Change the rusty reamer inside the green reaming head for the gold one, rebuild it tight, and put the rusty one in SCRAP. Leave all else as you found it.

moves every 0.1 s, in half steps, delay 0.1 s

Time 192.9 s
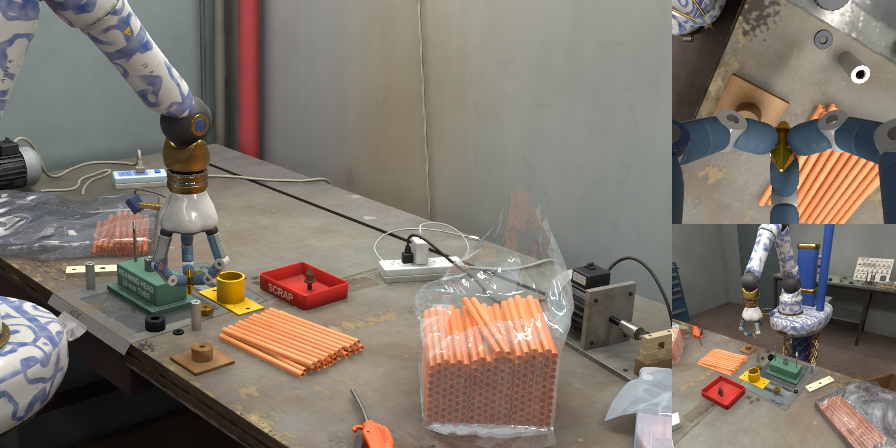C519 R450651636501600500576500565009t500487632i510505632m489507632e408533596

R455466594
R455468594t500505497i494497496m507495495
R455468594t500504498i495497497m506495496
R456470594i496498497m506496496
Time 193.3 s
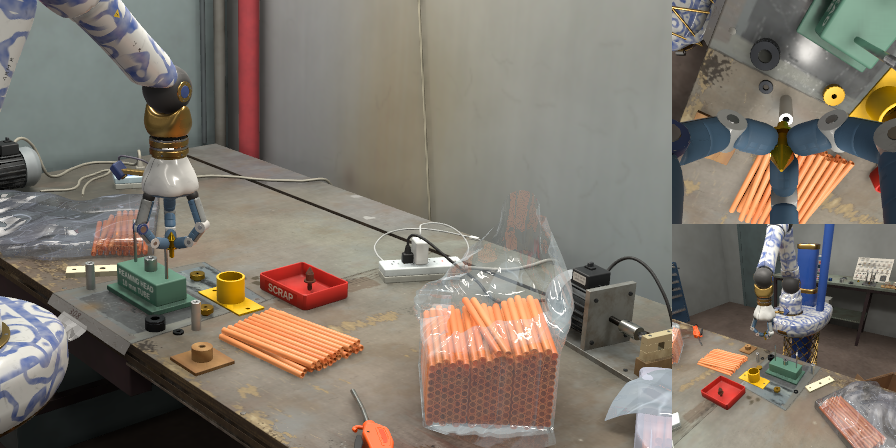C519 R440644656501600500576500565009t500487632i510505632m489506632e404533601

R456472594
R454482595i495497497m506495496e505522544
R456498590
R471530561
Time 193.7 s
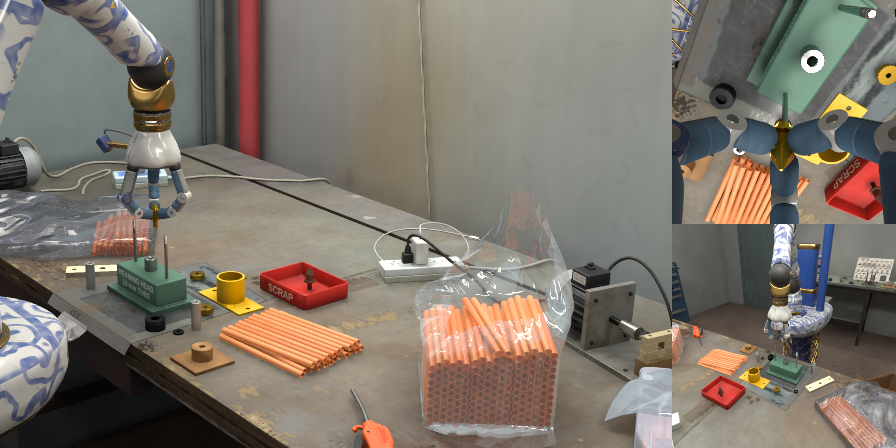C519 R431639676500600500576500565009t500487632i510505632m489507632e404536610

R485556530
R494552508t500505496i494497496m507495495
R500532500t500506496i493496495m508494494
R501514498t500505497i494497496m507495495
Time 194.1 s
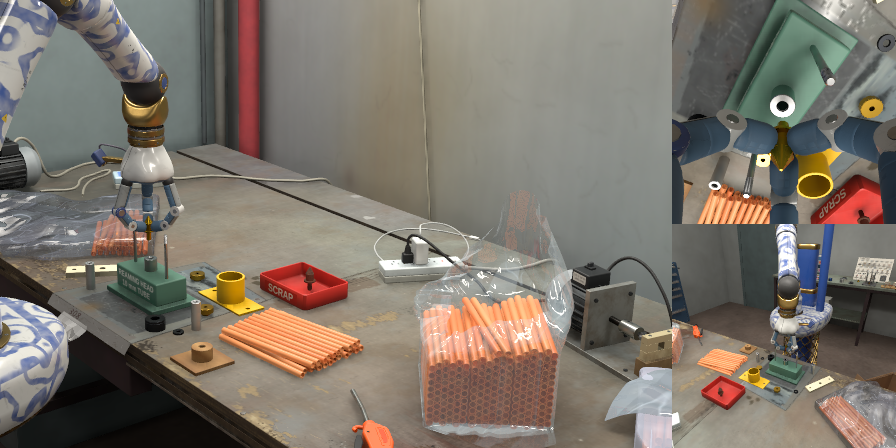C519 R427649682500600500576500565009t500487632i510505632m489506632e406542618

Rt500504498i496498497m506496496
hold
hold
Rt500504497
